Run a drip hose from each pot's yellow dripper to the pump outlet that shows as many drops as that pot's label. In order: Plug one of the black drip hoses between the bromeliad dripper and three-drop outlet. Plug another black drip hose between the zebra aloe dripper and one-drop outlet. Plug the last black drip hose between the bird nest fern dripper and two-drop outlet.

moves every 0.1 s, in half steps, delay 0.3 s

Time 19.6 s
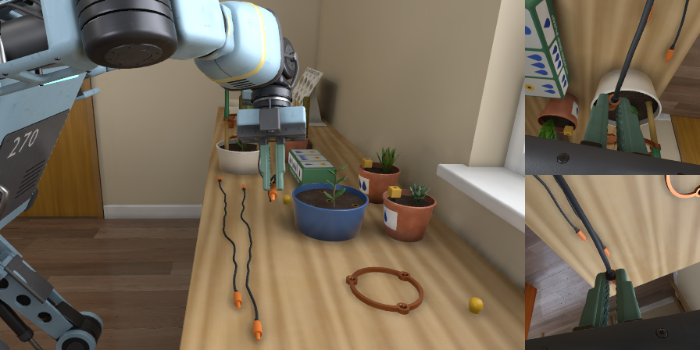C518 R504556407505590458599490489009e461493366 L499558537496591541400495502010e439499558

R501450530532512491500e487482473 L509458483467504503500
R502454527530510492500e486480476 L508460486470504504500
R500466521522508494500e492492482 L507470489478504501500
R501480513514504496500e496498489 L505482493487502501500
R501492506505502497500 L502492496494500501500
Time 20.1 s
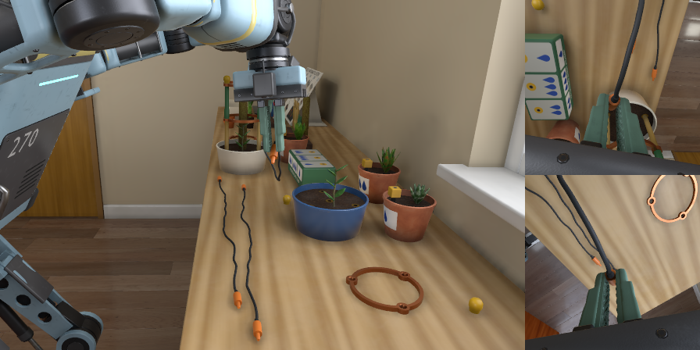C518 R504542415510598486596486474009e458489357 L502545532493599510401493508010e436498560

R501496502
R500500500500500500500
R500500500
L500500500
B501502500
B504506500
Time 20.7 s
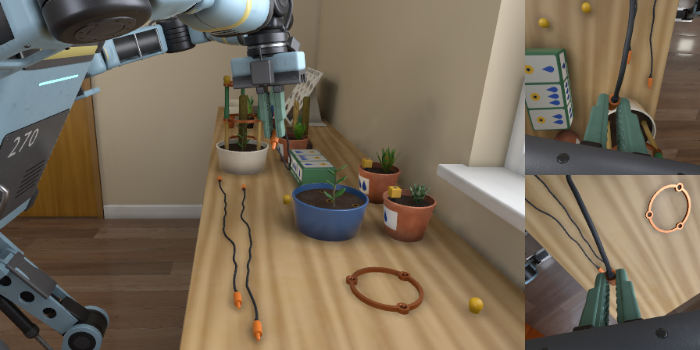C518 R504538418513599494594486470009e456487354 L503542531492600501401492510010e436497560

B507511500
B509515500
B511519500
B514522500
B516525500
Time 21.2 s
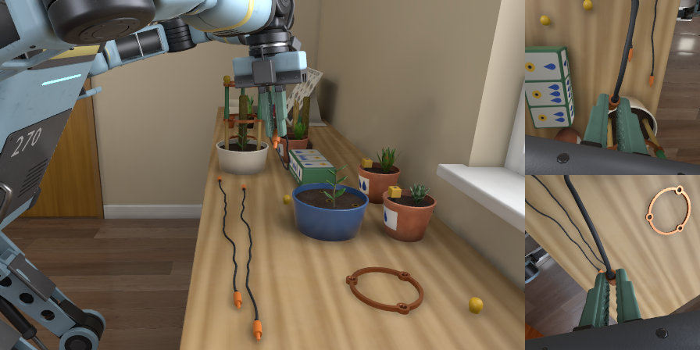C518 R505538420513599494594486470009e458487357 L504542533492600501401492510010e438497562

B518529500
B519532500
B520534500
B521535500
B523536500
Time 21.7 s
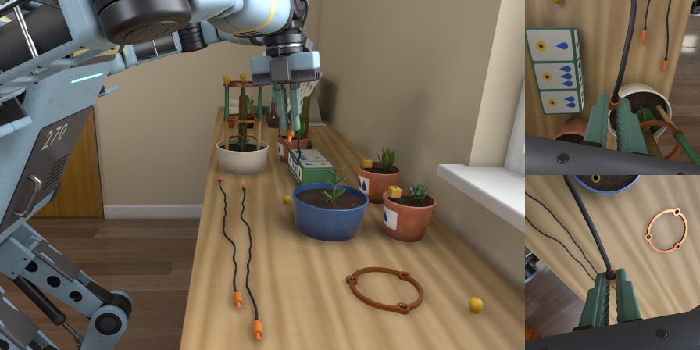C518 R513538433513599494594486470009e465487370 L511542546492600501401492510010e445497575

B523537500
B523538500
B523538500
B523537500
B522536500
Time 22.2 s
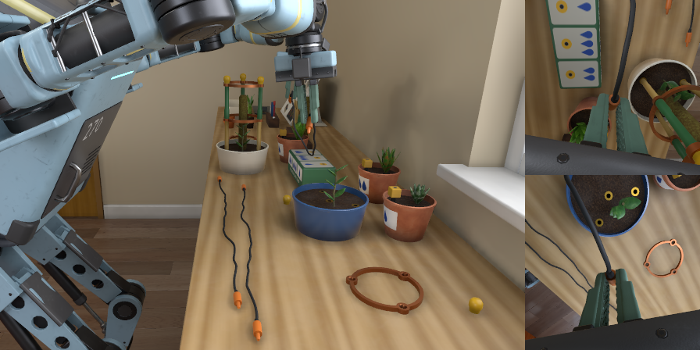C518 R522538451513599494594486470009e476487390 L521542564492600501401492510010e456497595

B521534501
B520532501
B518530500
B516527500
B514523500
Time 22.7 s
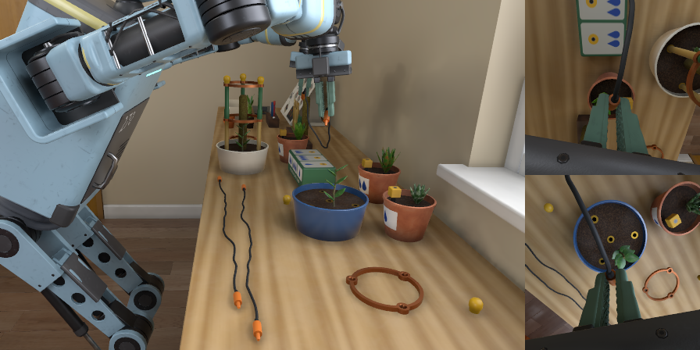C518 R535538474513599494594486470009e487487410 L533542587492600501401492510010e467497616

B512520500
B510516500
B508512500
B505508500
hold
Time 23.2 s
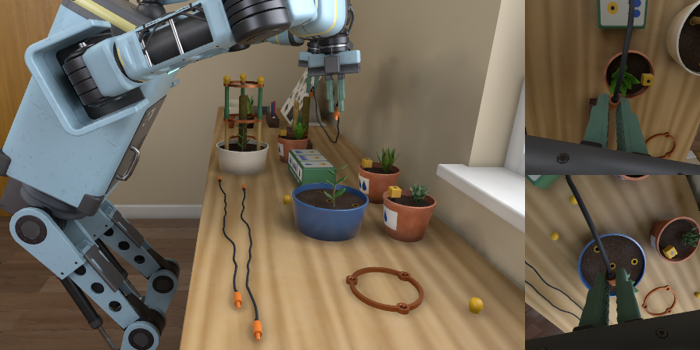C518 R543538488513599494594486470009e495487425 L541542601492600501401492510010e475497630

hold
hold
hold
hold
hold
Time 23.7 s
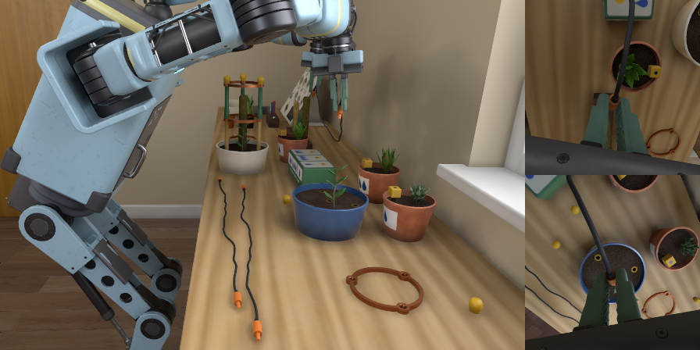C518 R545538492513599494594486470009e497487429 L543542605492600501401492510010e477497634

hold
R508506507504502500500 L499504491496500500500
R519516517510504497500 L501508481489502502500
R535528533518508494500 L501516467480504502500
R548538546524510493500 L501522453474504503500
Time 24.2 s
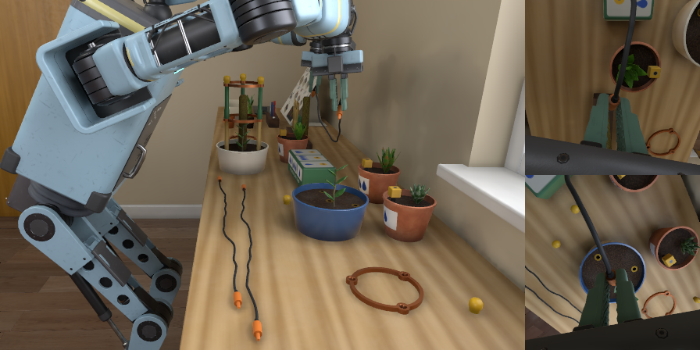C518 R545538492513599494594486470009e497487429 L543542605492600501401492510010e477497634

R556546553528512493500 L499528443470506504500
R560550555532512491500 L499530438467506503500
R558548552533512490500e514542513 L500532437467506503500e506526499
R551542547532512488500 L502534436467508503500
R537536536532510488500 L502544432467510503500
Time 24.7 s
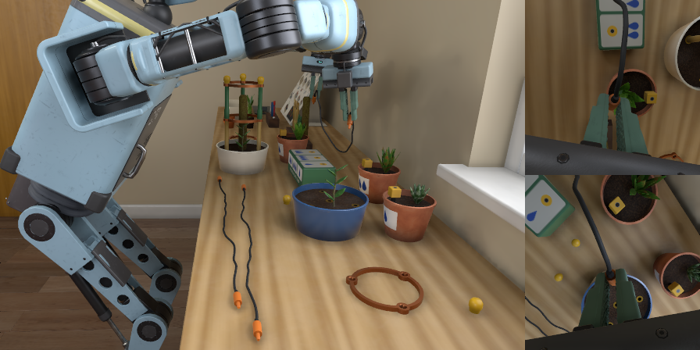C518 R555546501517598510591488461009e501495432 L543547595490598483401492515010e478502634

R527532523532510488500 L500554428468510505500
R520526514532508488500 L502560427468512505500
R512522509532506488500 L503562429467512503500
R508520507531506489500 L502560432469512502500e518552476
R508516507528506488500 L501554439473510502500e517544474
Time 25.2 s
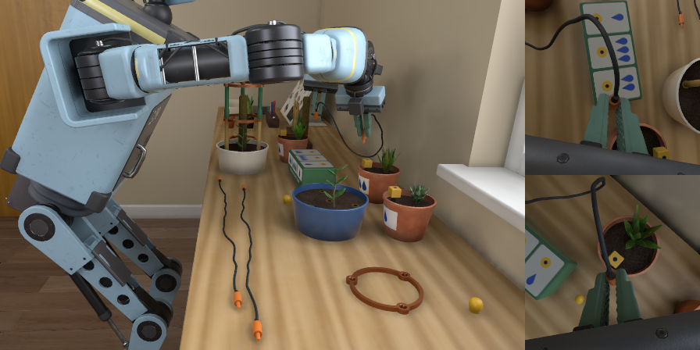C518 R567557513529589536585493448009e503506431 L543558577483588455403494525010e481513632

R506512503520504491500 L500540456480508502500
R504508502513502495500 L500526472487506501500
L500512488
L500504496
R500500500500500500500
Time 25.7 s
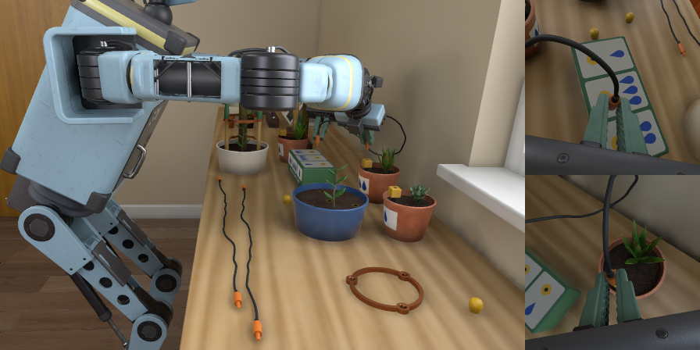C518 R570562514539573555582499443009e501516422 L543573560475573436406499535011e486526625

hold
hold
hold
hold
hold
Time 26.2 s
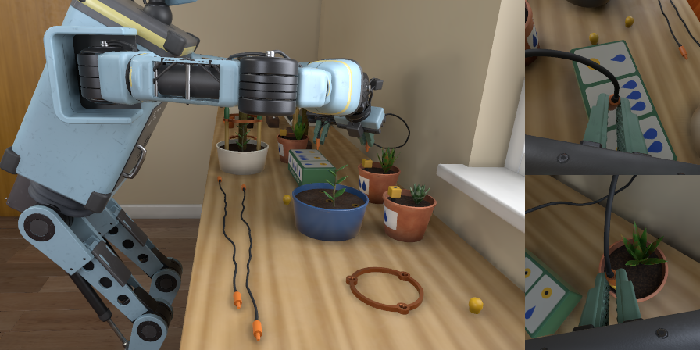C518 R570563515540571557582500443009e501517421 L543574558475571435407500536011e487527624

R501504502 L501502497
R502508503 L499506494
R504514507502500499500 L498514489498500501500
R507516508 L500518488
R506514506502500499500 L498514489
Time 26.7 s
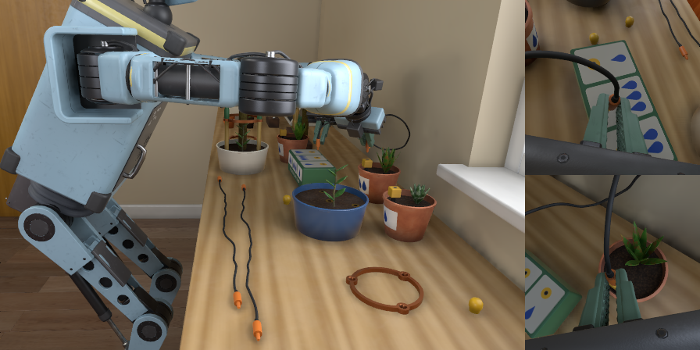C518 R570563515540572557582500443009e501517422 L543575558475571435407500536011e487528624

R503508505 L500510493
R499510503e502498503 L500510496
R500512500 L499510498
R500510500 L500510500
R500508500 L500510500
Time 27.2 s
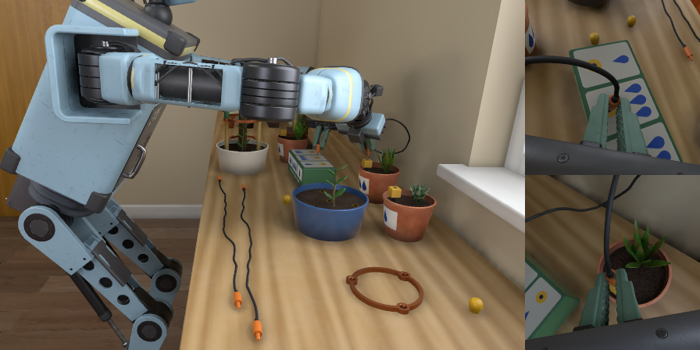C518 R571567517541571558582500443009e501520423 L543578555474571434407500536011e487530623

R500508500 L500510500
R500508500 L500508500
R500508500 L500508500
R500510500 L500510500500500500500
hold
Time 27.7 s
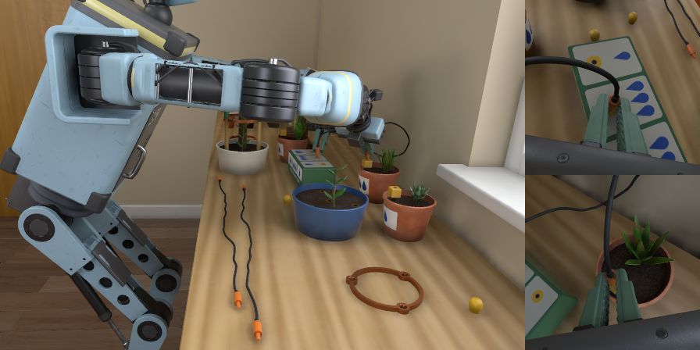C518 R571569517541570558582500443009e502520423 L543580555474571434407500536011e487531623

hold
R500518500 L500518500
R500530500498500504500 L501526502504500500500
R499538498496500505500 L501534502506500499500
R498546497492500507500 L501540502508500498500
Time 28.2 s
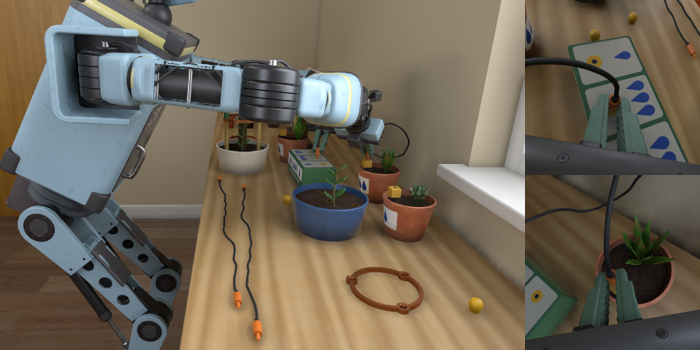C518 R571570517541570559582500443009e502521423 L543581555474570434407500536011e487532623

R498554497 L502546503509500499500e500506496
R498554497492500509500 L502546503509500499500e501504495
R498556497
R498554497
R498540497491500508500 L502532503505500501500
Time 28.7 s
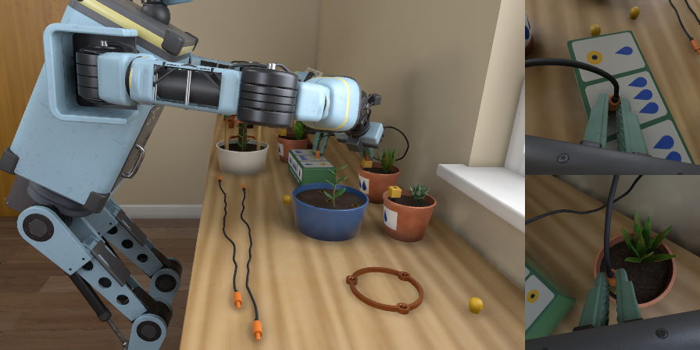C518 R571572517542569559582500442010e502522424 L543583555475571434407501536011e488532622

R499524498494500506500 L501518502504500502500
R499510498496500505500 L500506500502500503500
R500500500498500504500 L500496500499500503500
R500496500
L500494500
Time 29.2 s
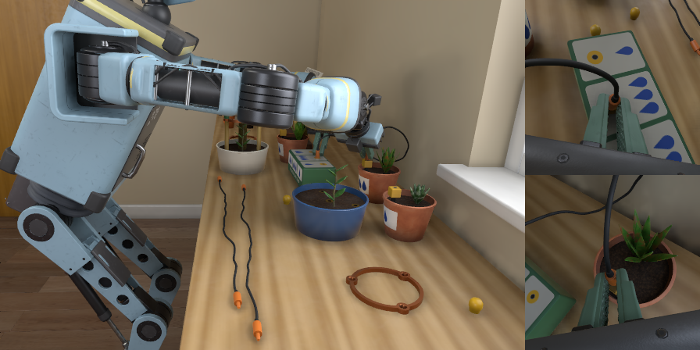C518 R571572517542569559582500442011e501523424 L543583555475571434407501536011e487532622

hold
hold
hold
R497496499502500499522 L500494500499500498522
hold
hold
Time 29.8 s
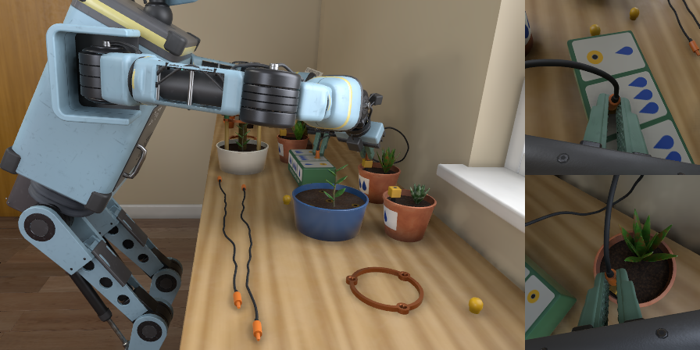C518 R571572517541571558582501442011e502522424 L543583555474571434407500536011e487532622

R500506500 L498506501499500503500
hold
R498498497 L500498504
R493488492498500501528 L503490510502500499528
R488476484497500502500e496476486 L508478521
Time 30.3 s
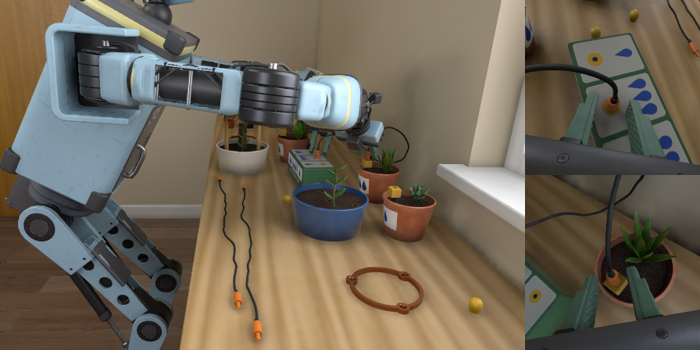C518 R571571517541570558582501442033e501522423 L543582555475570434407500536033e487532622

R482466473495500503500 L511466531502500499500
R480460465493498504500 L511460535506500499500e500468507
R478460462489496504500 L512460532512498497500
R481470456481494507500 L508466525520494498500
R482482450473490509500 L503474521527492498500
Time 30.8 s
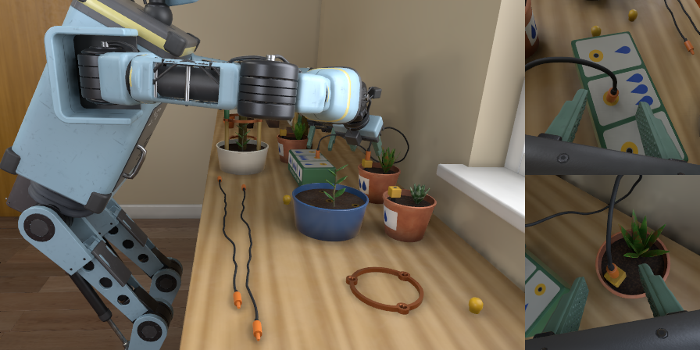C518 R569568514540572557582500442058e500518420 L544579559475571434407500536056e487530623

R483484447468488509500 L503476517533492497500
R483486443467488510500 L501476513535492496500
R485488442467488510500 L499476514536492495500
R485488442467486510500e499462505 L500476516536490495500e503454494
R483486443466486508500e500464507 L501476513536490495500e503454489
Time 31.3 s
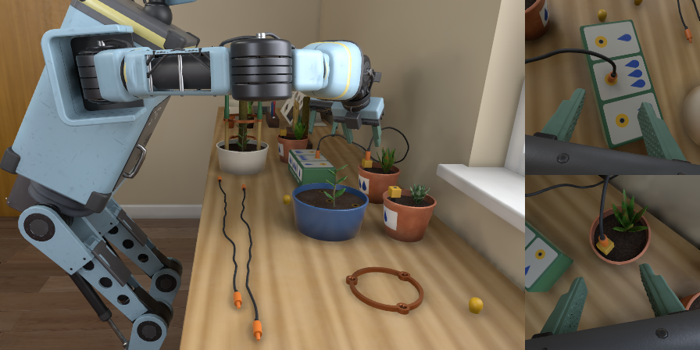C518 R563559501532584544586494449061e498510415 L547569566480584449405496531061e487520625

R483484443466488508500e498470508 L500474516535492496500e508456482
R486484444466488508500e499472510 L500472516535492496500
R485488442465488511500e500476512 L499474514536490498500
R486486444467488510500e500476512 L499474514535490496500
R487486445468488509500 L499476514533492497500
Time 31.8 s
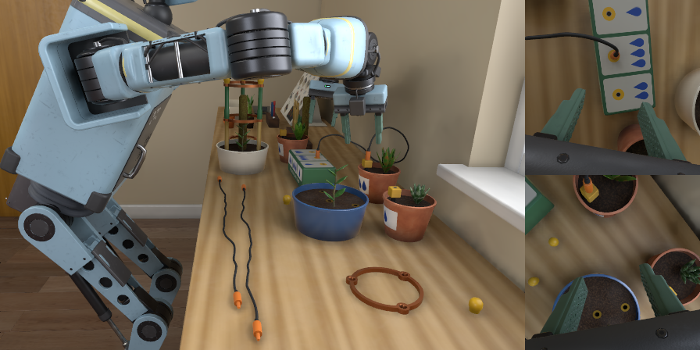C518 R559555486521595521591488461061e497501416 L547563570487596476403492521061e488507623

R489486458474490506500 L500478512526494497500
R493490472482494506500 L500486507518496499500
R496496486490498503500 L500494504511498498500
R500500496 L501498502
hold
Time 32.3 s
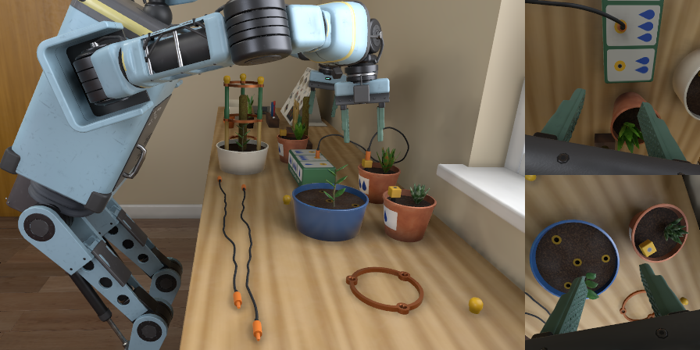C518 R555551470512599491596486477061e496495418 L547555574491599508401491510061e489499617

hold
B499499500
B496496500
R499500498 B490490500
B483484500
B477479500
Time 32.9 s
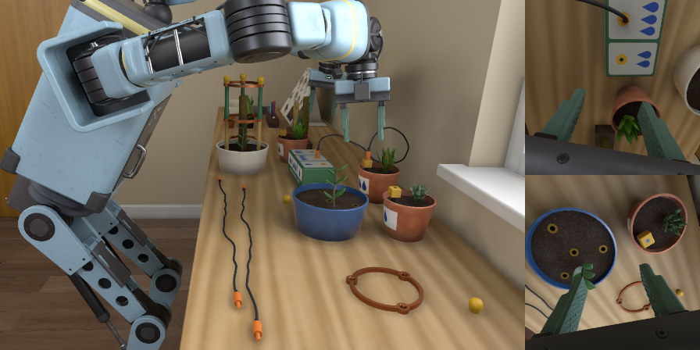C518 R555551468510599487597487478061e496495418 L547554575492599512401491509061e490497615

B472474500
B468470500
B465468500
B463466500
B462465501
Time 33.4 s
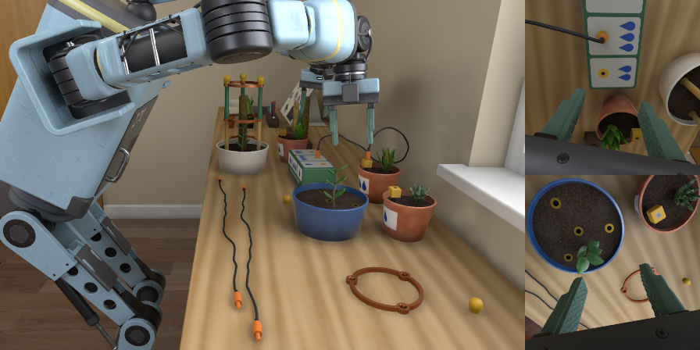C518 R545551459510599487597487478061e487495409 L537554565492599512401491509061e480498606

B462464501
B463466500
L500500500 B465468500
B469471500
B474476500
